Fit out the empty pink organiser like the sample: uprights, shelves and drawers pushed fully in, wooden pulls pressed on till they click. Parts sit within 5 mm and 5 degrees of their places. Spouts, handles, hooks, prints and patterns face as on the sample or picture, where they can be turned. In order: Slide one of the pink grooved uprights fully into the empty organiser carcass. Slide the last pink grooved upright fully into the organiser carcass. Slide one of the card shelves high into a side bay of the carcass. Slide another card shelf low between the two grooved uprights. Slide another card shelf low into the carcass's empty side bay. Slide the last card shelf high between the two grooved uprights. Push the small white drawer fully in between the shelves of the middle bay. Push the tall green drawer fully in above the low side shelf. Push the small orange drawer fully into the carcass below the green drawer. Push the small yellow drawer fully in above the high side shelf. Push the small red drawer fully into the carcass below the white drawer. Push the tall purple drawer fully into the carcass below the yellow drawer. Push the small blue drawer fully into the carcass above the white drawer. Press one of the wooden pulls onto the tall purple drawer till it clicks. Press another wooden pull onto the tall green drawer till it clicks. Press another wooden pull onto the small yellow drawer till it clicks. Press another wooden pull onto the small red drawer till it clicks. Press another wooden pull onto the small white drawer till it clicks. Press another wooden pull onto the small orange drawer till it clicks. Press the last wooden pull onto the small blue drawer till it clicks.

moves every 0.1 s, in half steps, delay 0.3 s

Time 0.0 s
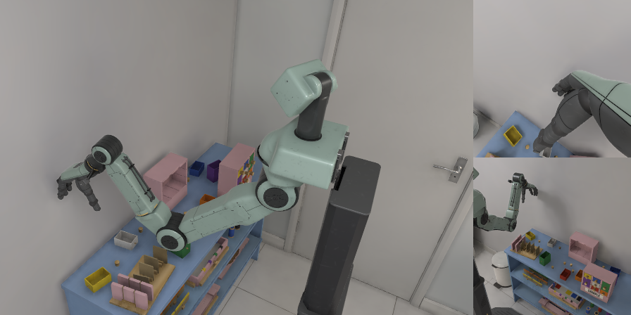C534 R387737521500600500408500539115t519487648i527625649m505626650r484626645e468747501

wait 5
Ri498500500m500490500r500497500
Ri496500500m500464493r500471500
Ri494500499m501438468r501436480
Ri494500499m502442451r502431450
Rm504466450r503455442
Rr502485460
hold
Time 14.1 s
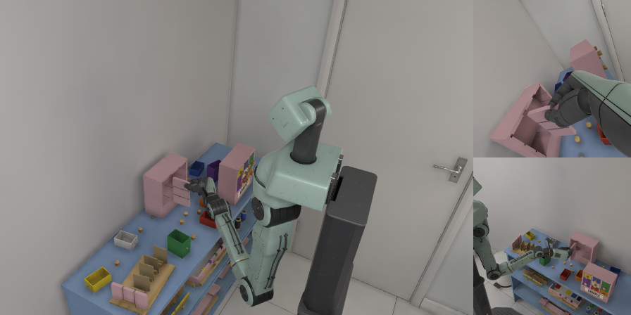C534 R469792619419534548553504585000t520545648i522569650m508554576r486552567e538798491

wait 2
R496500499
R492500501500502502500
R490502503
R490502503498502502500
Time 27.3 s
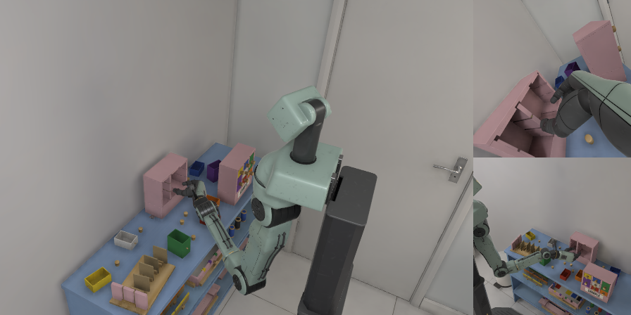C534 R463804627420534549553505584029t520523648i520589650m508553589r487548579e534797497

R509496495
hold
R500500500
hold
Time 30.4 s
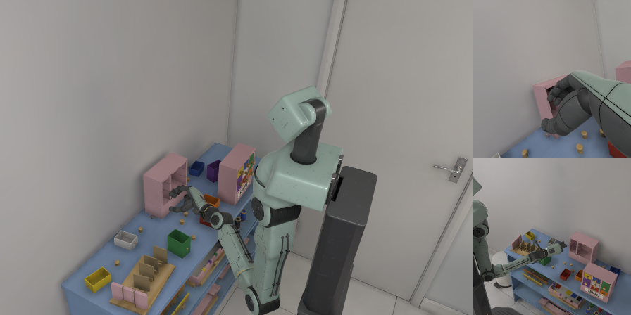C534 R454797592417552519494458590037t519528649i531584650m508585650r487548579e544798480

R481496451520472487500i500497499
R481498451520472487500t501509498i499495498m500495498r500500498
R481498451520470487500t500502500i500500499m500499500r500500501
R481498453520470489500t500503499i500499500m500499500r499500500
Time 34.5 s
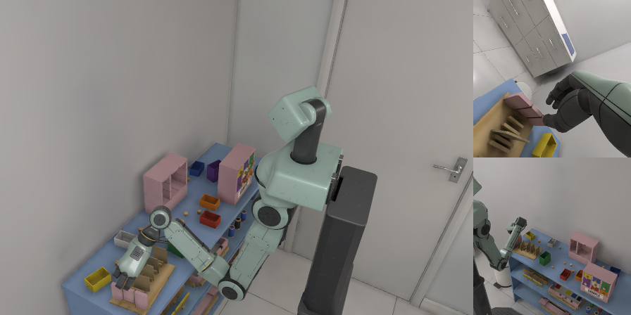C534 R427806499465593513466500406023t520535649i530577650m508577650r486548579e520796493

R504534499
R504542499
R502542498
R500536500
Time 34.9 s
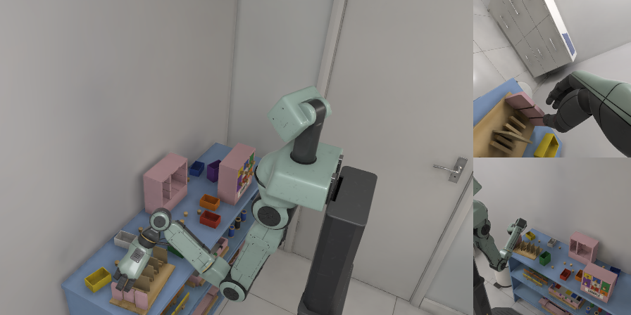C534 R427811498465593513466500406023t520535649i530577650m508577650r486548579e523796492

R500524500500500500500
R500514500
R500506500
R500502500
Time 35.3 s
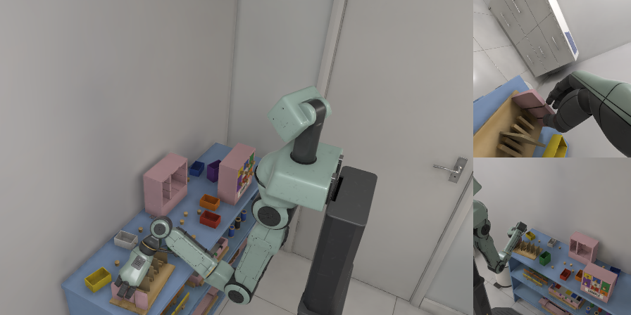C534 R427819498465593513466500406023t520535649i530577650m508577650r486548579e526797490

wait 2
Rt500504500i500496500m500496500
Rt500505500i500495500m500495500
Rt500505500i500494500m500494500
Rt500505500i500494500m500494500
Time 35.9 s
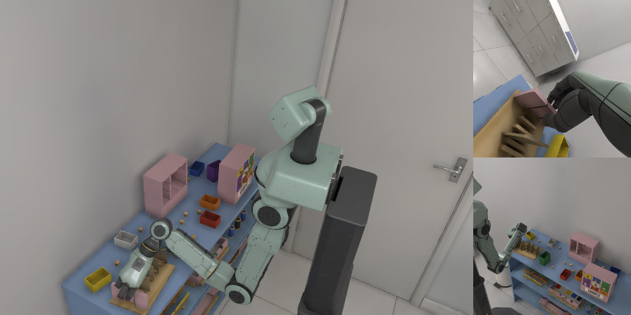C534 R427820498465593513466500406022t520535649i530576650m508576650r486548579e526797490

Rt500504500i500494500m500494500
Rt500504500i500494500m500494500
Rt500502499i500498499m500498499
Rt501508497i499497498m500497498r500500498
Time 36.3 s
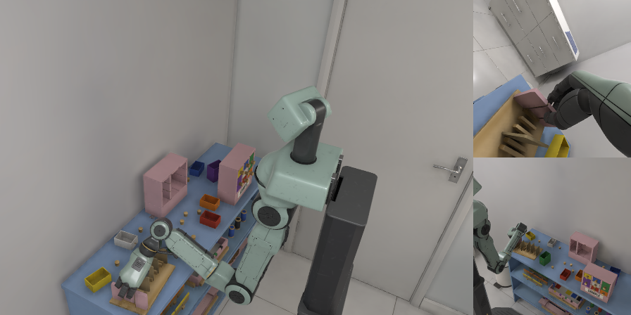C534 R427819498465593513466500406009t520541649i531569650m508569650r486548579e526797490

Rt501514495i499495497m500496496r500500496
Rt501515495i499494498m499494497
Ri499493498r500500496
Rt501513496r500500497
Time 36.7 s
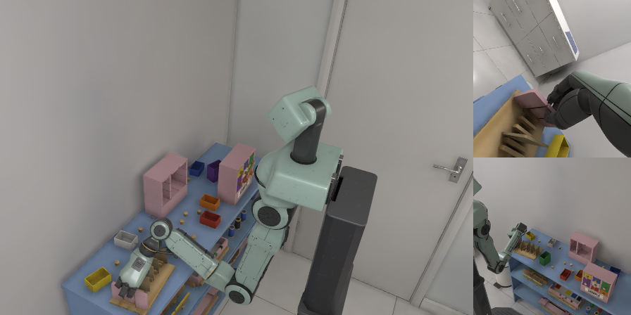C534 R427820498465593513466500406007t520542648i531568650m509568650r486548577e526797490

Rr500500497
Rr500501497
hold
R500496500r500501497
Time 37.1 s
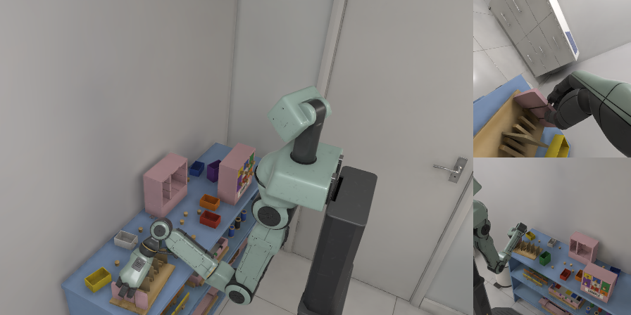C534 R427819498465593513466500406006t520542648i531568650m508568650r486549572e526797490

R500490500
R500478500r500501497
R500464500
R499454508494504499500
R495450521488514502500r500501499
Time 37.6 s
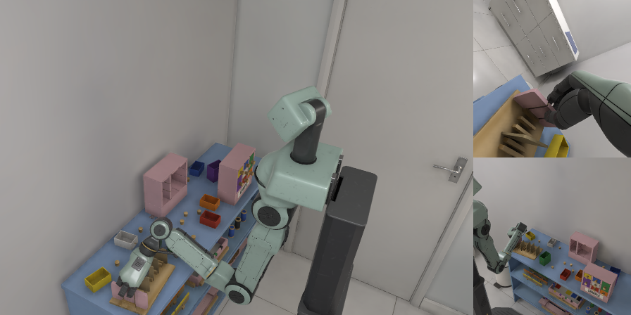C534 R427817498465593513466500406006t520542648i531568650m508568650r486550569e525797490

R493456531481522505500
R495466538477524507500
R496472540477526507500
R496478542477528507500
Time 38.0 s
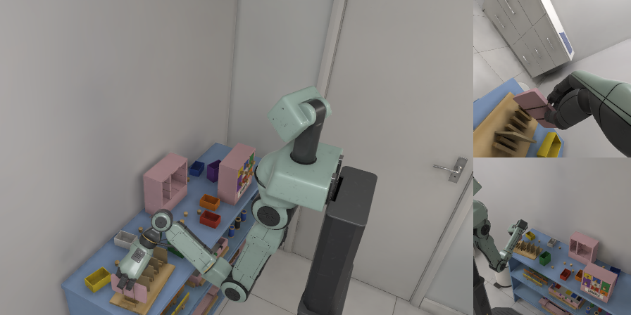C534 R426808501464593509459494409006t520542648i531568650m508568650r486551567e523796493

R496480540477528507500
R496482540478528509500
R498484542478528509500
R502486543479528507500
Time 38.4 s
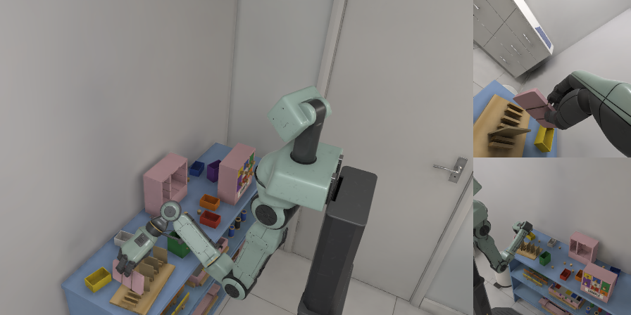C534 R425802510461592500443475422006t520542648i531568650m508568650r486551567e525796495

R504488543479526507500
R506490545479526507500
R510492546479528507500
R512494546479530507500
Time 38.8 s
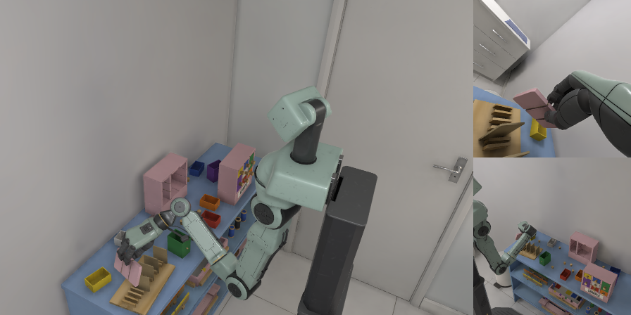C534 R425798519455589493430460441006t520542648i531568650m508568650r486551567e529797495

R515496549478530509500
R517496551479528507500
R521498552479528507500
R521500552479528507500
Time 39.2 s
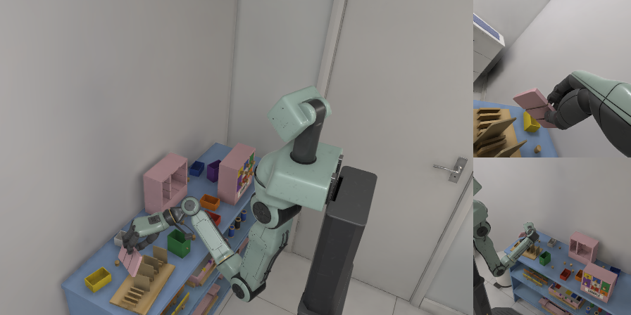C534 R427796529448585489422447465006t520542648i531568650m508568650r486551567e533798493

R523502552479528507500
R525502552481530507500
R527502552481530507500
R527502552479528507500
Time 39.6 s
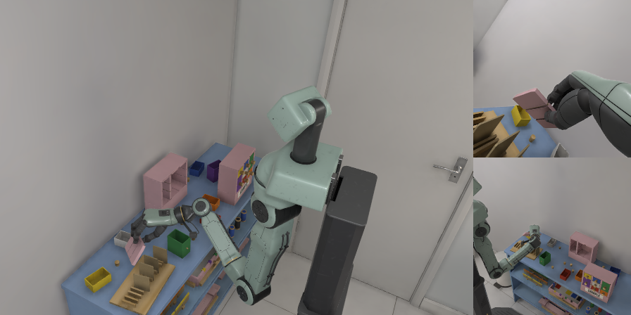C534 R431796540440579487421439492006t520542648i531568650m508568650r486551567e537798490

R526504554479528507500
R528506555479530507500
R529506553479530507500
R529504553481528507500
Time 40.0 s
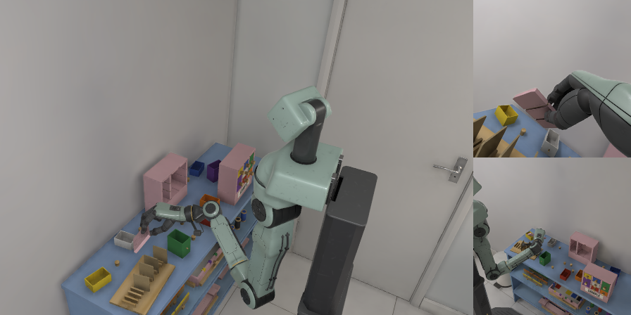C534 R438796554432573489427436523006t520542648i531568650m508568650r486551567e540798487

R529504553481528507500
R530508555481530507500i498492497m500494497
R530508555480530509500
R531508553478528509500
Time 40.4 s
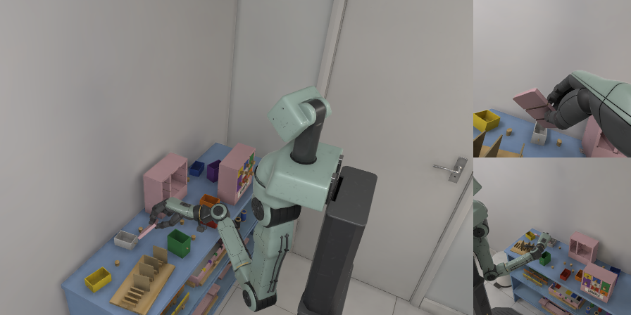C534 R443797565427567492437437545006t520542648i531568650m508568650r486551567e541798484

R531506553478528509500
R530506555480530509500
R532508555480530509500
R532508555480528509500
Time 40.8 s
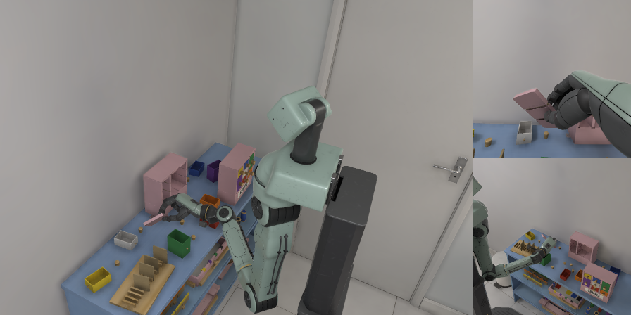C534 R450798577421561498454442567006t519542648i530567650m508568650r486551567e542798483

R530508555480528511500
R530508557480528511500
R530510557480528511500
R530510557480530511500
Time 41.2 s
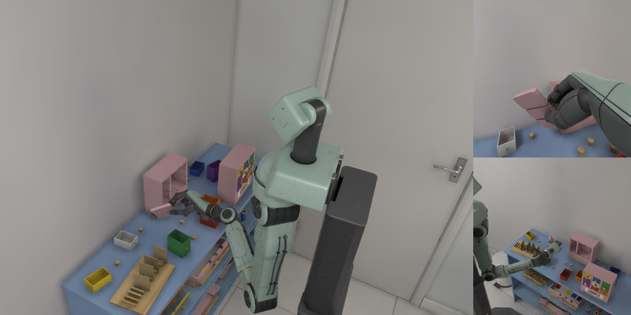C534 R457799590417555507474451584006t519542648i530567650m508568650r486551567e542798483

R530510557480530511500
R530508559482528514500
R530510561482528514500
R528512561480528513500
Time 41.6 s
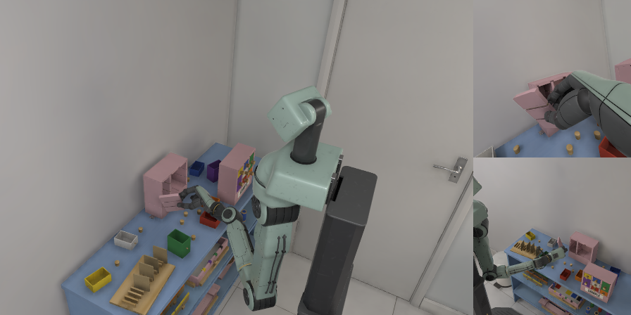C534 R464801603414549517498464593006t519542648i530567650m508568650r486551567e541798485

R528512561480528513500
R528514561482528514500
R524516560482528514500
R518514559482528512500
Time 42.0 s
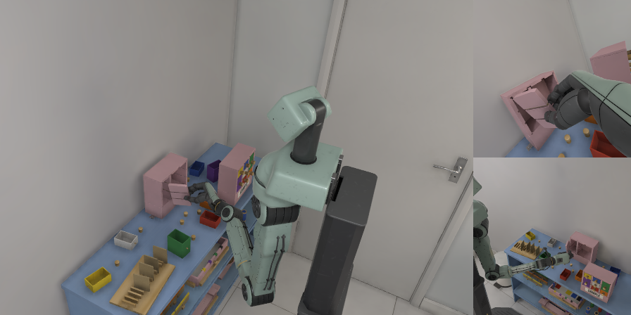C534 R471803617414542528521480596006t519542648i530567650m508568650r486551567e539798491

R511512550484524510500
R501508535489516506500
R497504520493508503500
R497502508498504500500
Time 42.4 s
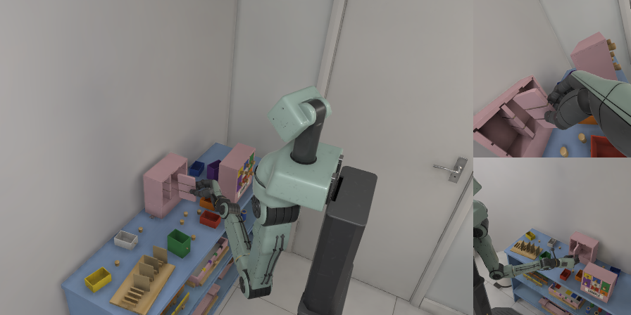C534 R476807631417538540543497590006t519542648i530567650m508568650r486551567e537797498

R500500502
hold
hold
hold
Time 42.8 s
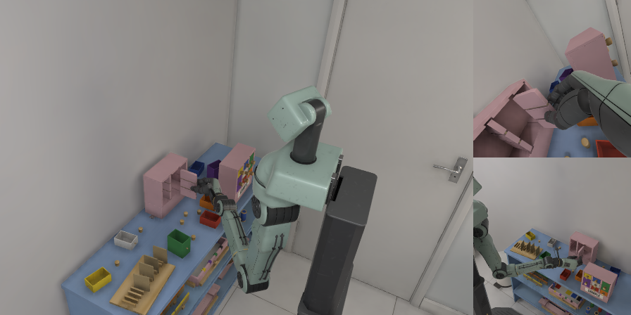C534 R475807634418538543546500589006t519542648i530567650m508568650r486551567e536797501

R498500502
R493500503502502502500
R491500505
R489500505502502502500
R489498505
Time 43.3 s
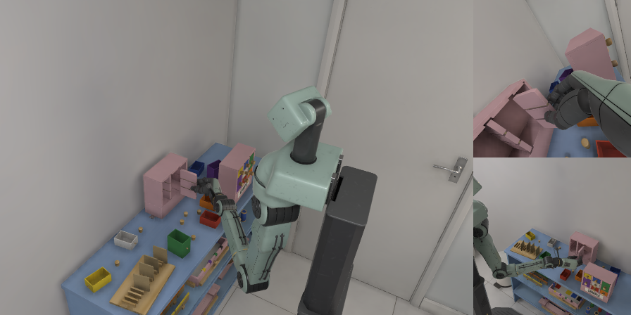C534 R475807635418537543546500589006t519542648i530567650m508568650r486551567e536797501

R491500505500502500500
R491500505
R492500503
R492500503
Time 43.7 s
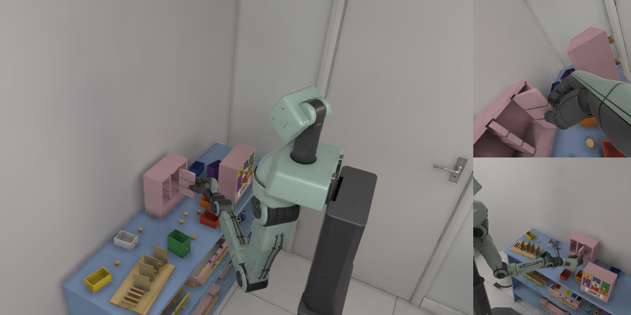C534 R473807636418536545548500588006t519542648i530567650m508568650r486551567e535796502

R491500505
R491498505
R491500505
R491500505
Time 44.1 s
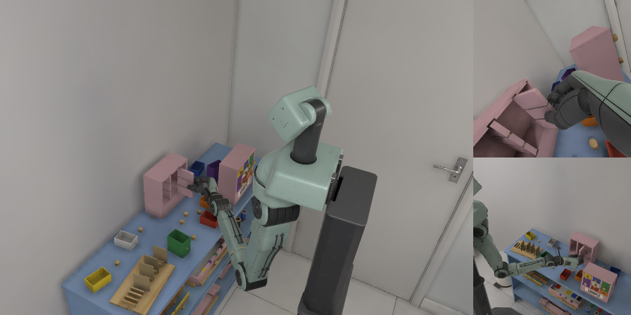C534 R471807637418536545548500588006t519542648i530567650m508568650r486551567e534796503

hold
hold
R498502500
R491502505
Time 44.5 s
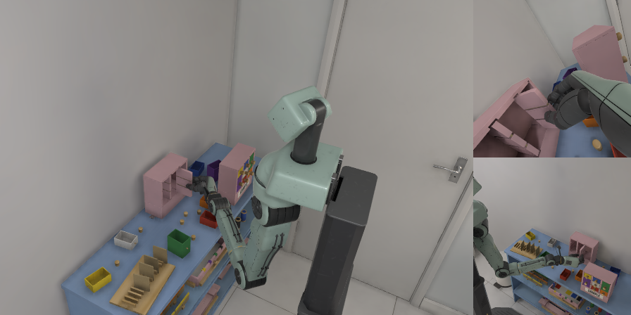C534 R470807638418536545548500588006t519542648i530567650m508568649r486551567e534796504

R482502510
R472500514
R465500517
R461500519
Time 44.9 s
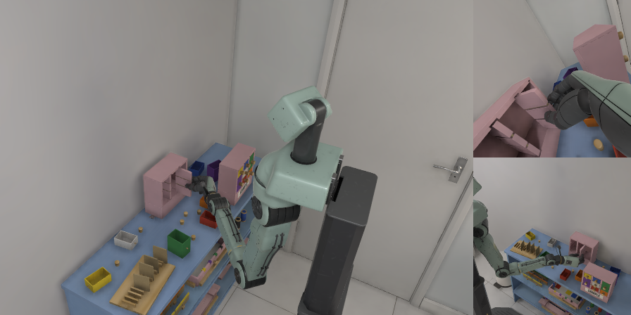C534 R469807638418536545548500588006t519542648i530567650m508568649r486551567e533796506

R463500519
R469500516
R478502511
R487502506
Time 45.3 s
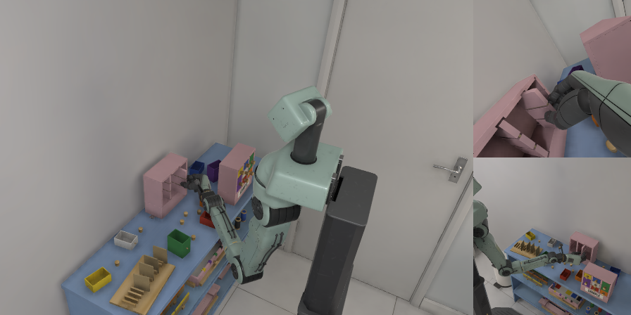C534 R461807642418536545548500588006t519542648i530567650m508568649r486551567e529794511

hold
hold
R500500500
Rt502510498i499494498m500496499
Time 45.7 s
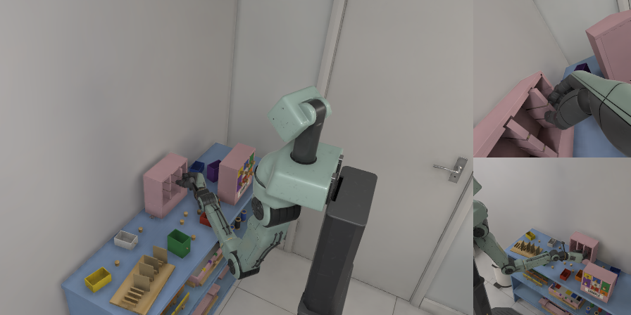C534 R458807644418536545548500588006t519542648i530567650m508568649r486551567e528793513

Rt501503499i500498499m500499499
Rt500499500i500501500m500501500
hold
Rt500499500i500501500m500501500
Ri500501500
Rt500497500i500503500m500503500
Rt500495500i500506500m500506500r500499504
Rr500499506
Rt500498500r500499506
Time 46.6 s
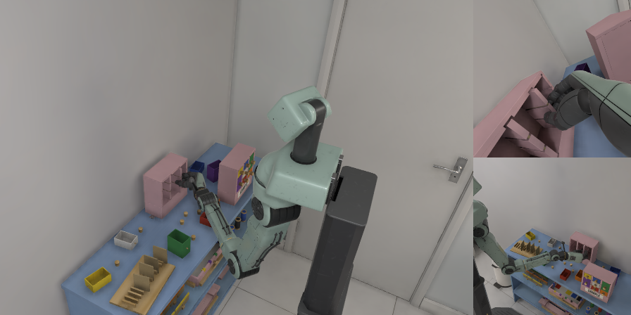C534 R458807644418536545548500588011t519540648i530570650m508570650r486551567e528793513

Rr500499507
Rt500501500r500499506
Rr500499505
hold
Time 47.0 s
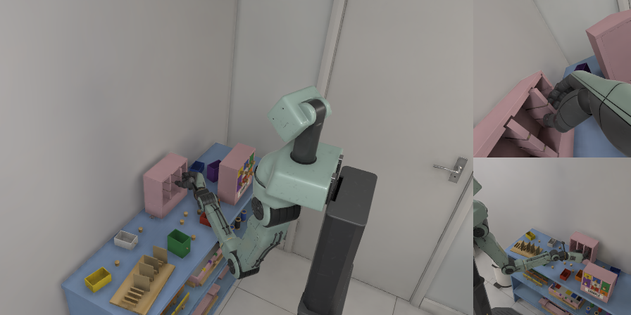C534 R457807644418536545548500588021t519536648i530575650m508576650r486550574e528793513

hold
R507500497
R513500492
R524500485
R531502480
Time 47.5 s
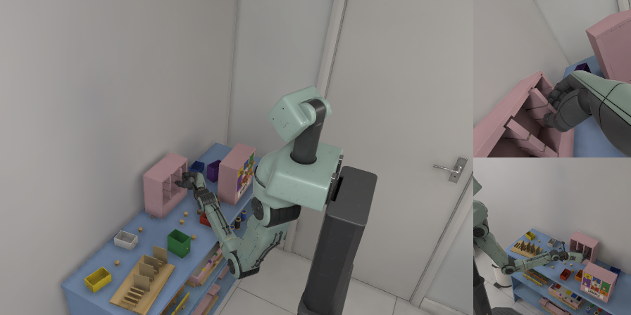C534 R458807644418536545548500588020t519537648i530575650m508576650r486549579e528793513

R522506471
R505510466
R489510478
R479506495
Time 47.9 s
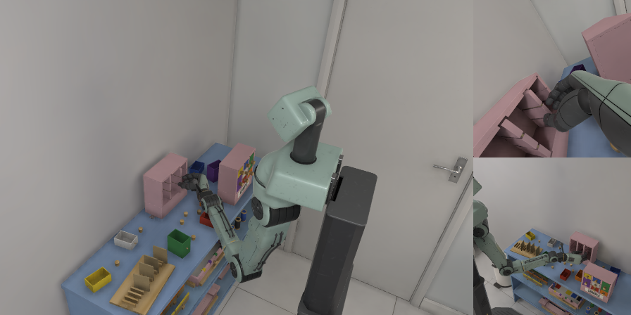C534 R463807640418536545548500588020t519537648i530575650m508576650r486549579e531795507

R481502503
R489500505
hold
hold
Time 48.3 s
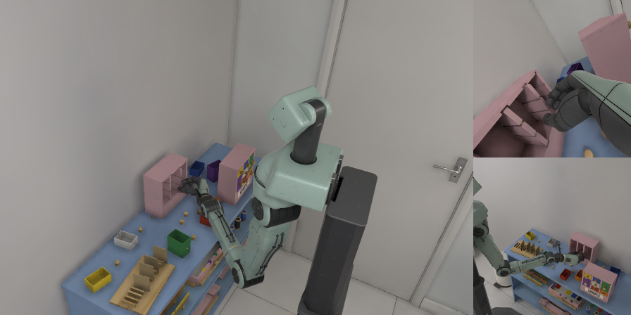C534 R461809637418536545548500588020t519537648i530575650m508576650r486549579e531795506

hold
R493500503i501501500
R487500506
R485500506
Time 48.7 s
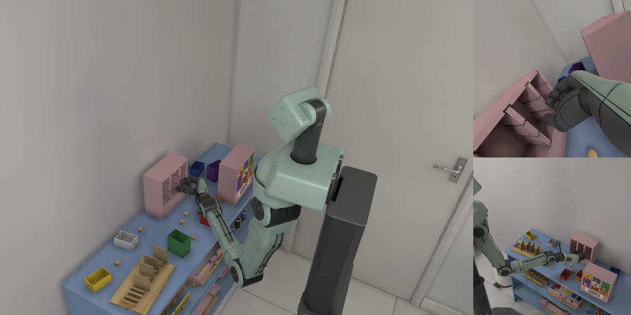C534 R460809637418536545548500588020t519537648i530575650m508576650r486549579e531795506

R489500505
hold
hold
R502500498t500496500i500506500m500504500
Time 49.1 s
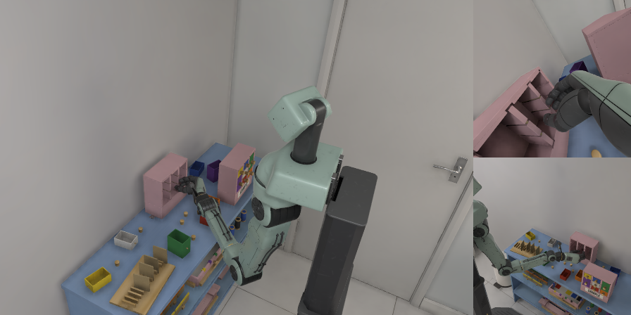C534 R458809638418536545548500587020t519537648i531575650m508576650r486549579e529795508

R513500494t500492500i500510500m500508500
R533496485t500489500i500512500m500510500
R548490475t500490500i500509500m500510500
R555486472i500504500m500506500
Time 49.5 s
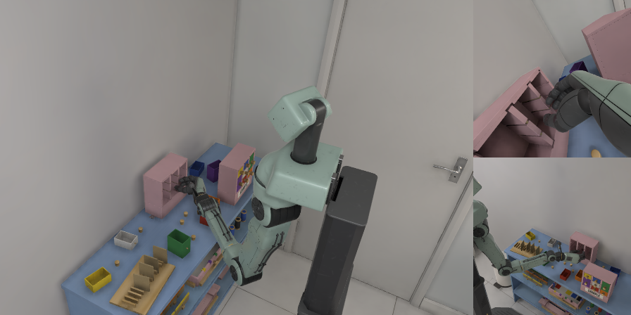C534 R459809637418536545548500588028t519533648i531581650m508579650r486549579e530795507

R550482475
R535484481
R520490489
R509496495
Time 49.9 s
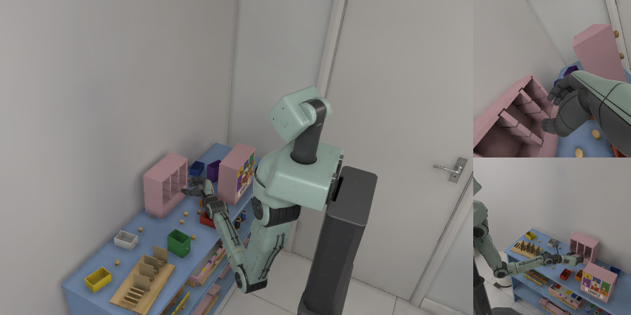C534 R470806632418536545548500588046t519524648i531589650m508589650r486549579e535797499

hold
hold
hold
Rt500499501i499502501m500499500
